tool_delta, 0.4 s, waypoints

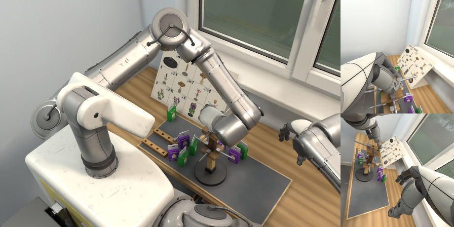R 345 839 634, 0 100 0, -18 0 98, 82, tips 11 2 134, 26 99 135, 7 100 135, -11 43 71. L 136 852 793, 35 78 52, 76 8 -64, 2, tips 16 -36 134, 17 -61 136, 7 -49 68, -11 -46 60. Base. Camera 1192, -3 72 69, 100 5 0

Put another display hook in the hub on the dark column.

R499500500t500499500i500500500m500500500r500500500 L496499505501502497498t501486496i502513495m500500500r500501500 B500500500
